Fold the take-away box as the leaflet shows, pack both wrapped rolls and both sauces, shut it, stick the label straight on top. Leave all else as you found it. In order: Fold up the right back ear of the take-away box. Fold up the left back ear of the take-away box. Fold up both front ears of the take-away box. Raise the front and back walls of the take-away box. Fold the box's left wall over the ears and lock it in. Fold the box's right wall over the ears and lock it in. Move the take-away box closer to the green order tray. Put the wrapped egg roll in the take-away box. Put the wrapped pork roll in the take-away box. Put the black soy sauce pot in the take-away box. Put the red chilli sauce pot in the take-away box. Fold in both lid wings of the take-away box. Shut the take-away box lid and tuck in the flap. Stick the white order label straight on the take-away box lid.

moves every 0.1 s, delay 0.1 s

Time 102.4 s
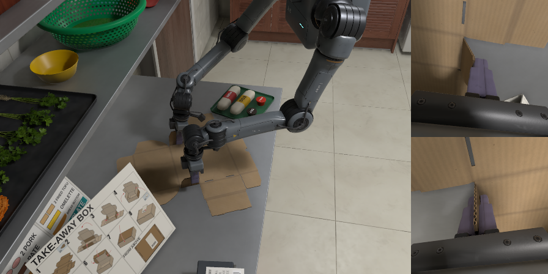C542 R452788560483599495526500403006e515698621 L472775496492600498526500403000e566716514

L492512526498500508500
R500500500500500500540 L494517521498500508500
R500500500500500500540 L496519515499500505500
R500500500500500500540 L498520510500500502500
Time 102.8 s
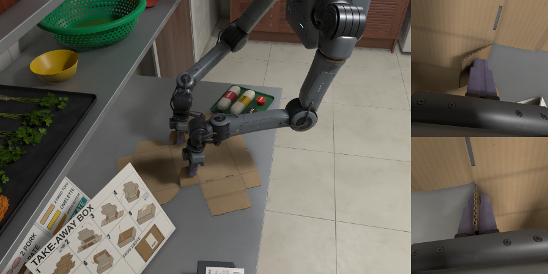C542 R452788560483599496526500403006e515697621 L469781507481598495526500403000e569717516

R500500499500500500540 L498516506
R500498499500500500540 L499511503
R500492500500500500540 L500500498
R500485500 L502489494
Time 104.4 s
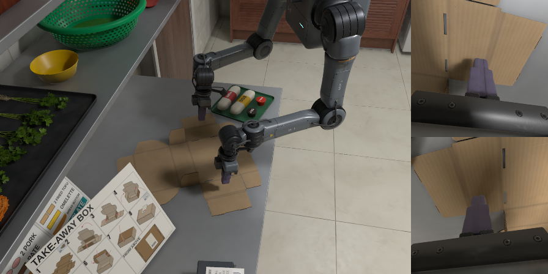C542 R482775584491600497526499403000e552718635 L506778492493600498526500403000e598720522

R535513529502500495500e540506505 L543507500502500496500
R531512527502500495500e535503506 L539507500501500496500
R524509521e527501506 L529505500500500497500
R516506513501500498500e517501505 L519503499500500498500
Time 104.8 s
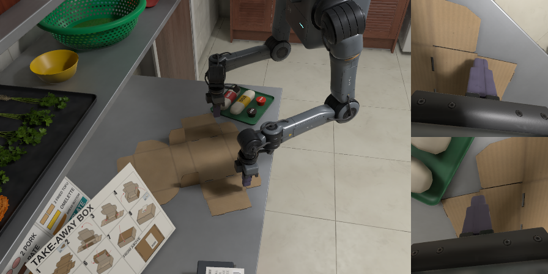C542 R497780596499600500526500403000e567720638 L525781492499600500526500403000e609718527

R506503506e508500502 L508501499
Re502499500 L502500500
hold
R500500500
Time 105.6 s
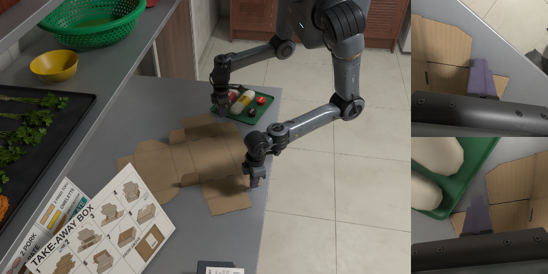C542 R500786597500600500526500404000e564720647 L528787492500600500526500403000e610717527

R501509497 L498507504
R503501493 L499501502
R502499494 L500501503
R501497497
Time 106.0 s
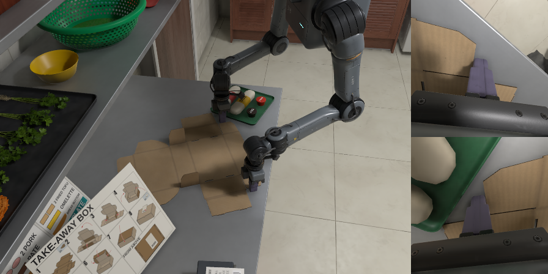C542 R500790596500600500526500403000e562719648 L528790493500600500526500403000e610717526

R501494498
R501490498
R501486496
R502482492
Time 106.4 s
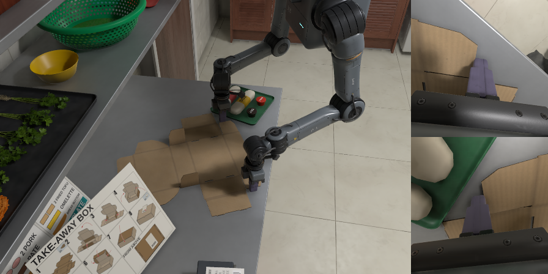C542 R500787595500600501526501403000e565720644 L528790493500600499526499403000e611717526

R504479489
R506479483
R508481477499500501500
R510486469497500504500
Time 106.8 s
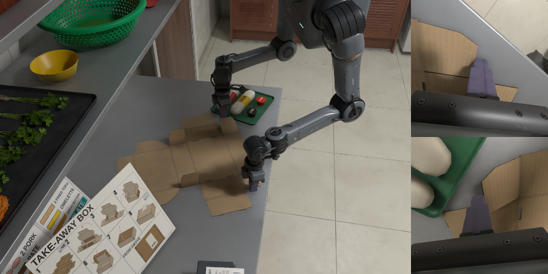C542 R501778591499600501526501403000e571720633 L528790493500600499526499404000e611717526

R511494464496499506500 L500500502501500500500
R510502466497499508500 L500500502
R509506470497500508500
R509512474496500508500
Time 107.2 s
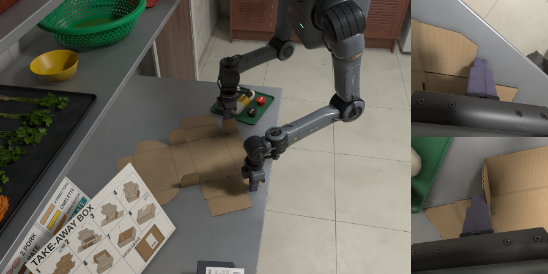C542 R505776576489599498526501404000e561720644 L528790494500600500526500404000e610717527

R508518479496500507500e449488527
R505521487498500504500
R503520491
R503516494499500500500 L500500501
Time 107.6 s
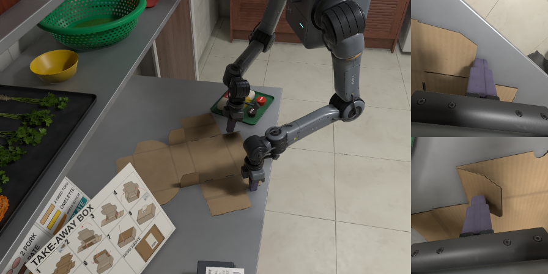C542 R508783568480598495526501403000e545716651 L528790494500600500526500404000e610717527

R501511497 L499500503
R500507498 L499497503
R500504499 L499494502
L499490503
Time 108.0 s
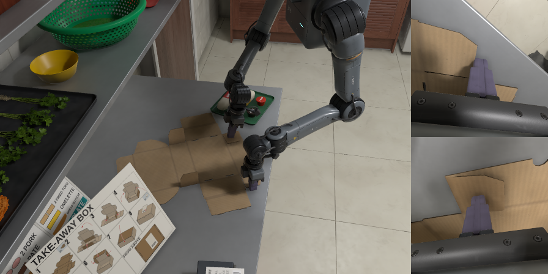C542 R508788567480598495526500403000e542715651 L527789495500600500526500404000e611717526

L499486504
L498483507
L496480511
L494479518
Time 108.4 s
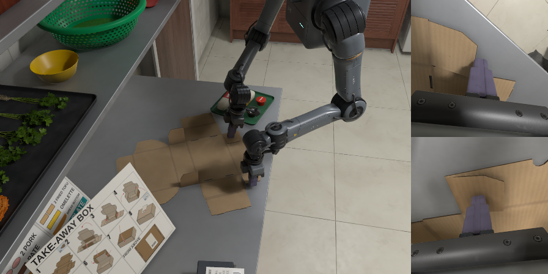C542 R508788567480598495526500403000e542715651 L527783496500600499526499404000e612717526

L493480524500500502500
L491487530500501505500
L489495535499501507500
L489503535499500508500
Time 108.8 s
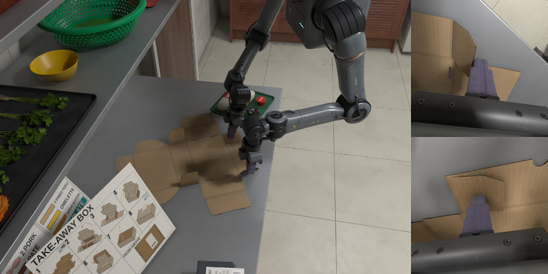C542 R508788566480598495526500403000e542715651 L524775506496600498526499403000e617716521

L491507530498500508500
L492512527498500509500
L494517521498500508500
L497520515500500505500
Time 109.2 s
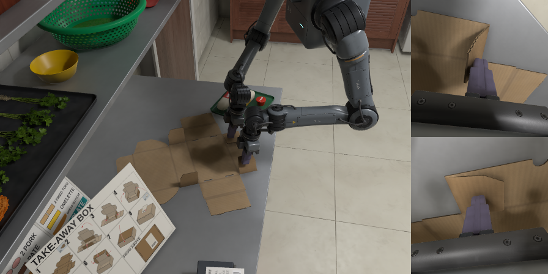C542 R508788566480598494526500403000e542715651 L521779519483598495526499403000e619714507

L498519510
L499516507
L499512504500500500500
hold
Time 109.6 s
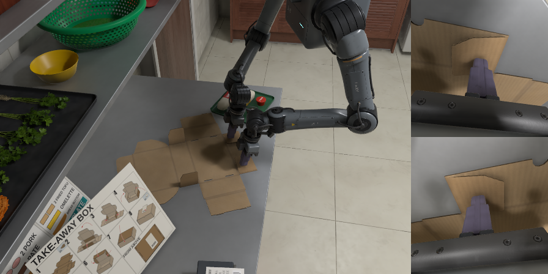C542 R508788566480598494526500403000e542715651 L520787523480598495526500403000e617715507

hold
hold
R499494503 L500498500
R497485504500500501530 L500494499
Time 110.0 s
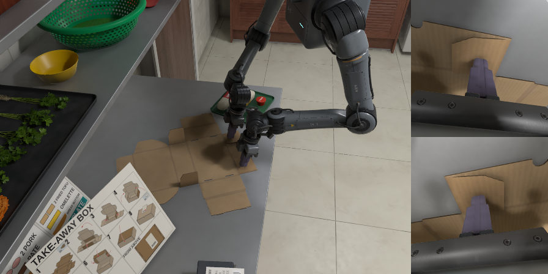C542 R508787567480598494526500403000e543715651 L520787523480598495526500403000e617715507

R494473504 L500489497
R491464502500500502540 L500485496
R486468493500500502540 L500482495
R480479483500500502540 L501481496500500500530
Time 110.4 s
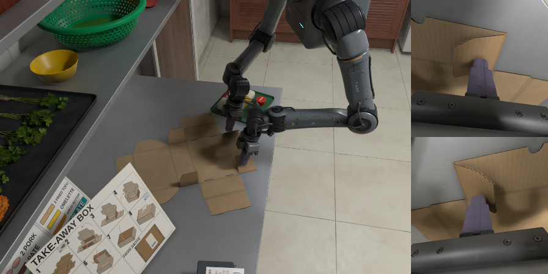C542 R505775568478597494526500403009e551718648 L520782522480598495526500403000e618714507

R473494473500500500540 L501481497
R470508468501500497540 L503481498
R472520469502500493540e469487456 L504481499
R476528474503500488535 L505482499500500500534
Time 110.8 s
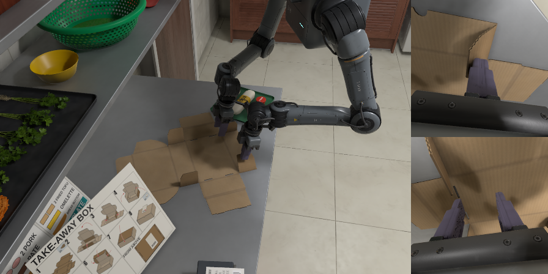C542 R493775556481598495526500403066e540715632 L521773521480598495526500403013e620713505

R482530481504500487500 L508487497500500499500
R489530488503500489500 L511491495500500497500
R495526494502500493500 L513496493501500496500
R498521499 L514500493502500496500
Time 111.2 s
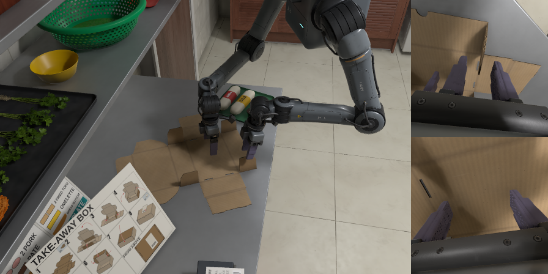C542 R486788549499600500526500403094e530707617 L524768519483598495526500403040e624712508

R500514501 L512502494501500497500
R501514502 L508502495500500498500
R501515502
L501500499
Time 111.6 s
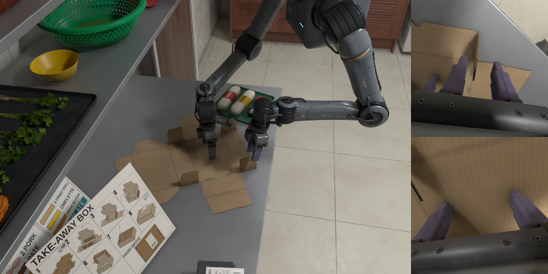C542 R485790548500600500526500404094e529706616 L529768517486599496526500403040e626711512

hold
hold
hold
hold
L500498498
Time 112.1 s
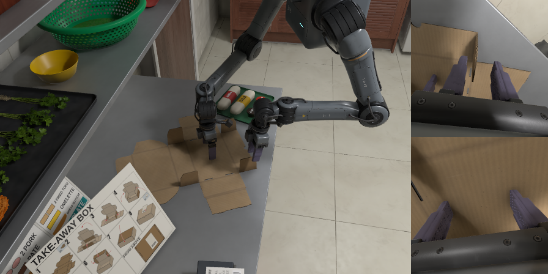C542 R485790548500600500526500404094e529706616 L529769517487599496526500403040e626712512

hold
L499498498
hold
hold
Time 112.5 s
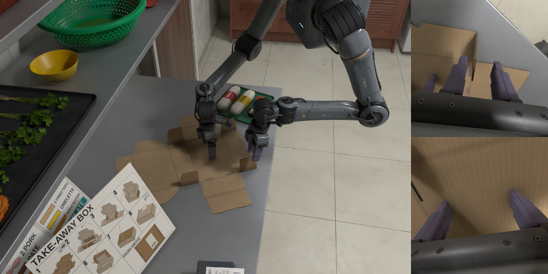C542 R485790548500600500526500404094e529706616 L529768517487599496526500403040e626712512

hold
L500506500500499500490
L500514503
L500521505500499500500
L499524505500498500484
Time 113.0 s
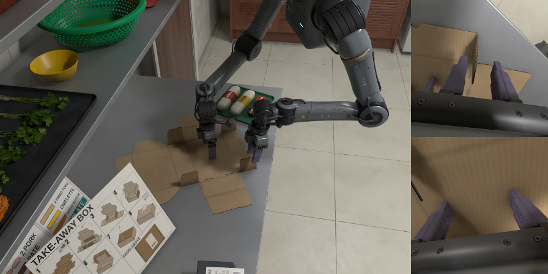C542 R485790548500600500526500404094e529706616 L529772518487599496527500404031e626712511

L499521503
L500514501500500500478
L500506500
L499501500
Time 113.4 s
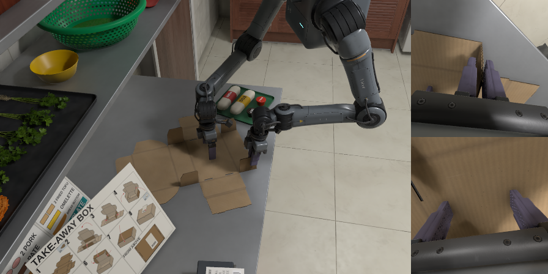C542 R485790548500600500526500404094e529706616 L528780519487599496528500404007e625712511

L497499499
L495498498
L490495496500500501500
L484492494
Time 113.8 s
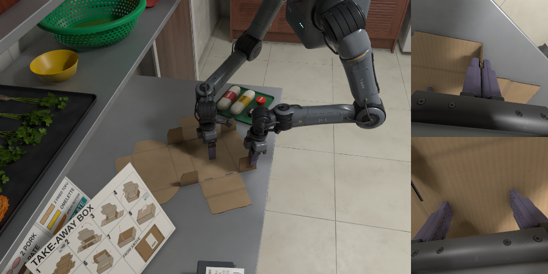C542 R485790548500600500526500403094e529706616 L528780519488599496528500404006e623713512

R502515503500500500500 L480490493
L477490492499500502500
L471489491499500504500
L466489491
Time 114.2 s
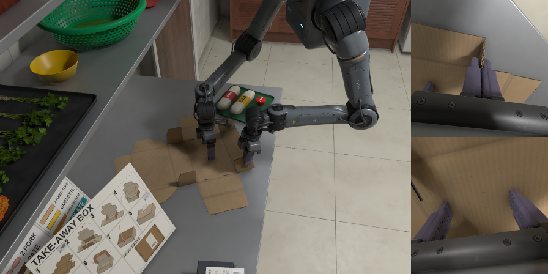C542 R484790547500600500524500403094e528706615 L521777516489599495528499404007e615716513

L466493493500499506500
L468502494500498506500
L471512495
L475521497
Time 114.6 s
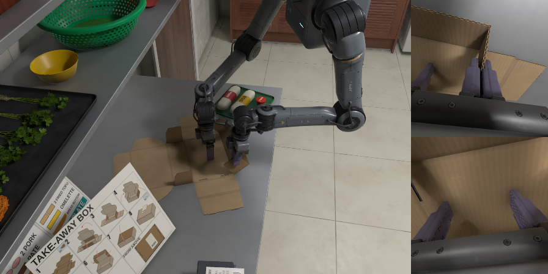C542 R483790547499600500524500403094e529706616 L508774513486599495526499404008e605719515

L483526500
L491529502
L499529504
L506527506
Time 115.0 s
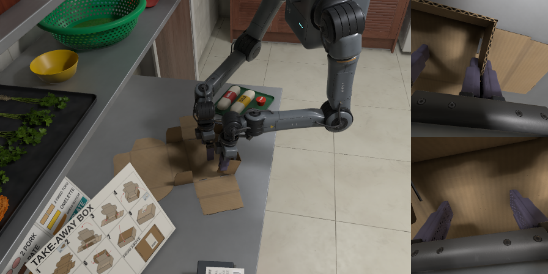C542 R483790547500600500524500403094e529706616 L497779510482598495526500404007e598720517

L510523508
hold
L515519509
hold
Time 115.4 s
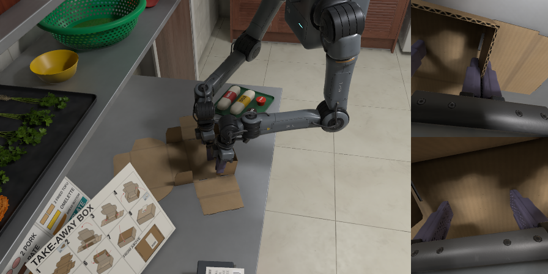C542 R483790547500600500524500403094e529706616 L496780510482598495527500404007e597720517

L515519509500498498523
hold
hold
hold
hold
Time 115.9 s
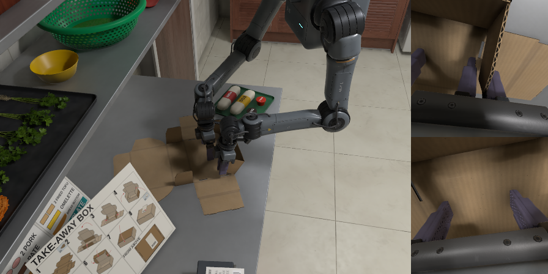C542 R483790547499600500524500403094e529706615 L499785512484599496527500404029e598720516

hold
L503499501500500500510
L502493500
L500485499500501500500
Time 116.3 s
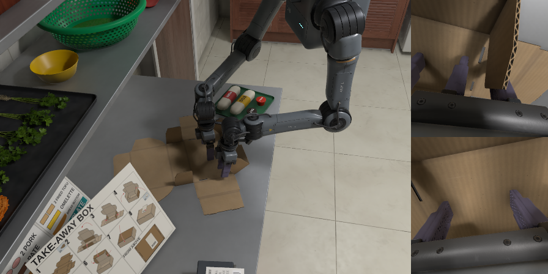C542 R483790547499600500524500403094e529706615 L499784512484599495528500404040e599720516

L497473499500503500500
L494464498500504500500
L485467495500503500500
L476476491500502500500
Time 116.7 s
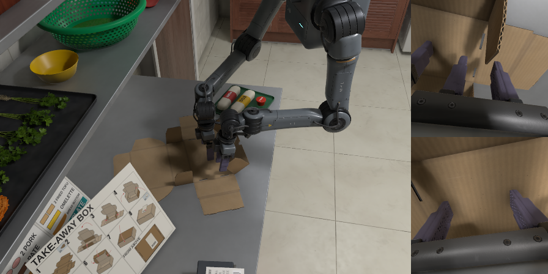C542 R483790547499600500524500403094e529706615 L496771511483598496524500403040e595720516

L466488488500501501500
L458498486
L454502485500500501500
L454502486
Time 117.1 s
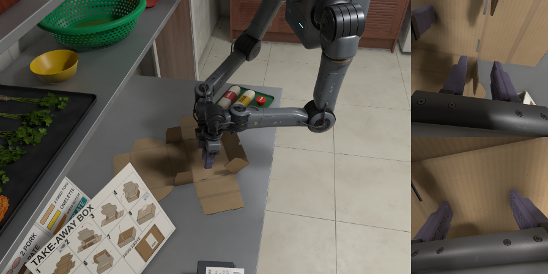C542 R483790547499600500524500403094e529706615 L478766505482598496522500403040e576719516

L457503487
L461504489500500499500
L471504492
L482503495500500499500
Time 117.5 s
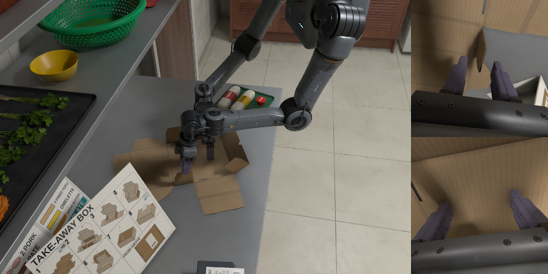C542 R483790547499600500524500403094e529706615 L459767500482598496522500403040e558714514

L493502498
hold
hold
hold
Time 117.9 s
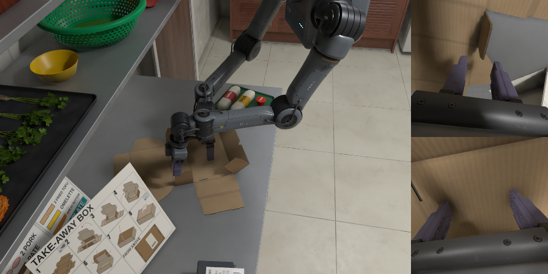C542 R483790547499600500524500403094e529706615 L455768500483598496522500403040e555712513

hold
L503502500
L504504501
L505504502
hold
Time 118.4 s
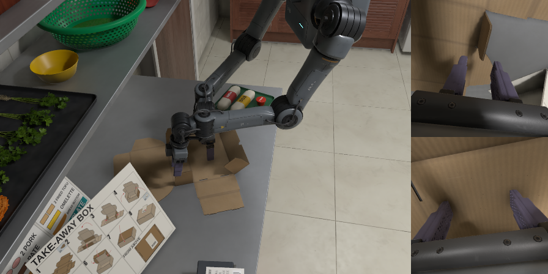C542 R483790547499600500524500403094e529706615 L456768500483598496522500403040e556713513

hold
hold
L502508500500500499490
L503516500
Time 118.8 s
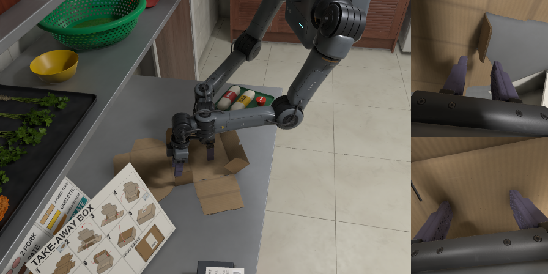C542 R483790547499600500524500403094e529706615 L456770500483598496522500403040e556713513

L503522501
L502526501
L502522501
L502514502500500500470
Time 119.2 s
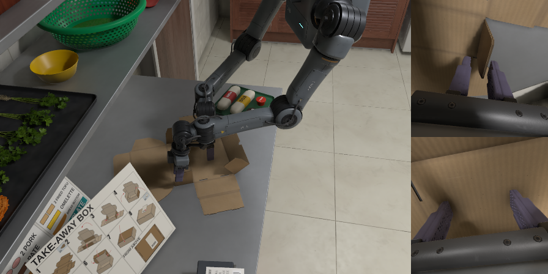C542 R483790547499600500524500403094e529706615 L456779500484599496522500403030e555712513

L502508503
L502503503
L504500502500500501500
L507499503
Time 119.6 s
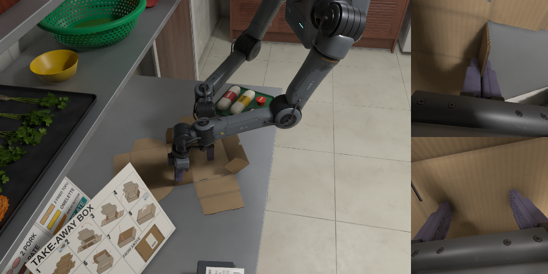C542 R483790547499600500524500403094e529706615 L456781501483598496522500403006e555712514

L512496504500500501500
L517493505
L522491507500501500500
L525491509500501500500
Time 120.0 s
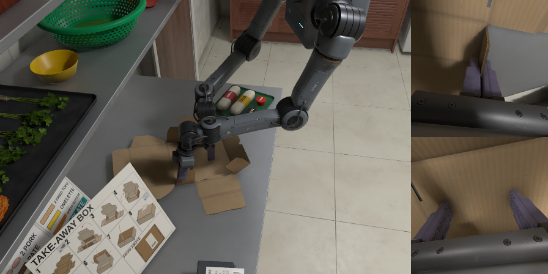C542 R484790547500600500526500404094e529706615 L461778501478597494524499403007e563716514

L528493510501501500500
L531495512501502501500
L532499513500502501500
L531504513500502500500
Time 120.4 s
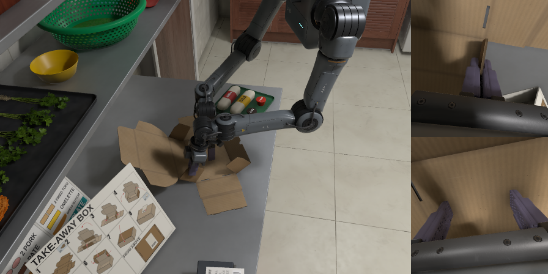C542 R484790547500600500527500404094e529706615 L472776504473596493525500403007e577719515

L529510512500502499500
L527515512
L525521511
L522525510501503496500
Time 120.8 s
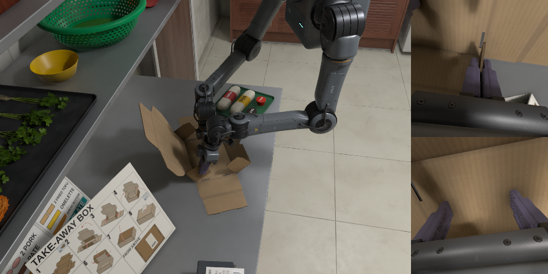C542 R484790547500600500527500404094e529705615 L480778506470595492525500403007e588720515

L517525508
L510523506
L505518505
L502515504
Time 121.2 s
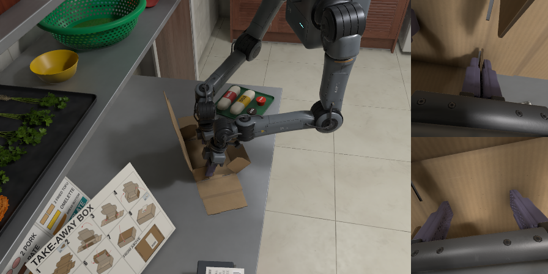C542 R484790547499600500527500404094e528705615 L485782507471595493524500403007e591720516

hold
hold
hold
L499514503
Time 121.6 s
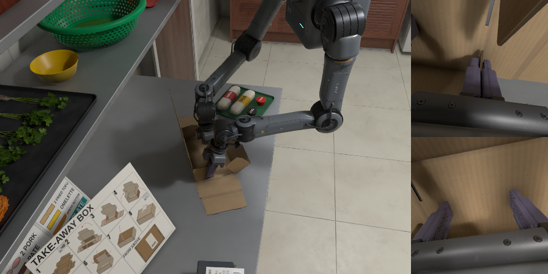C542 R484790547499600500527500404094e528706615 L485783507472596493524500403007e591720516

L500519503
L500521503
L499521502
L499518502
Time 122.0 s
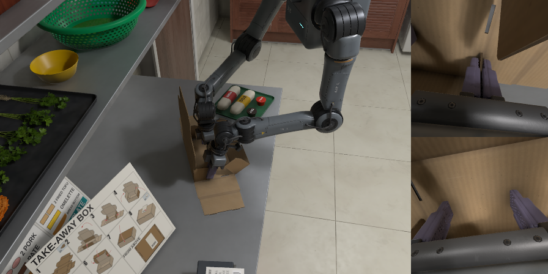C542 R484790547499600500525500403094e528705615 L485786508472596494524500403007e590720516

hold
hold
R505507508500500501487
R504498508499500503500
R501481508498502505500
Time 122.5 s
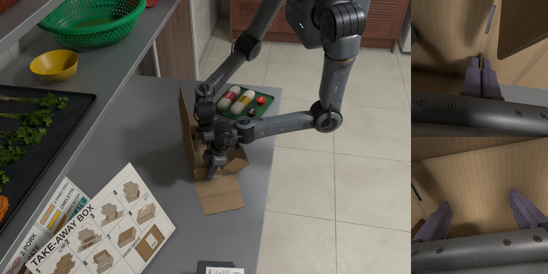C542 R484790548498600500525500403094e530707618 L485786508472596494523500403007e590720516

R496464505497505508500
R497461506497510509500
R502465509496517508500
R506470511494524506500
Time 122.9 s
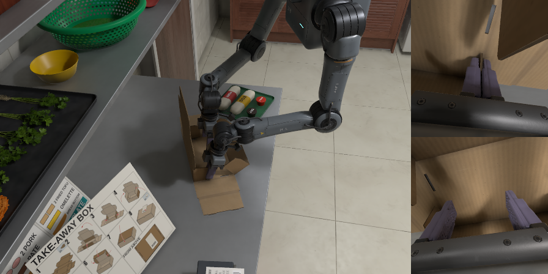C542 R484775550486599496514498401081e538713626 L485786508472596494523500403006e590720516

R509475513493529505500
R511479515493531504500
R511483517494532502500
R511489520496532498500
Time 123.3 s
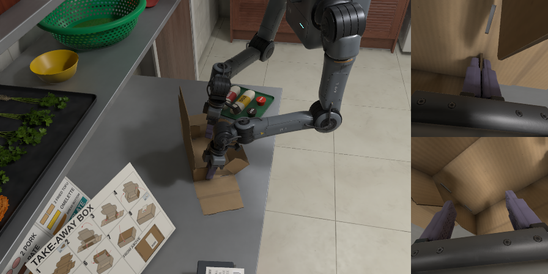C542 R488765555477597494471487405081e547717634 L485786508472596494523500403006e590720516

R511495521497531495500
R510499522498531493500
R510500523499532492500
R510501522498532491500e522503495
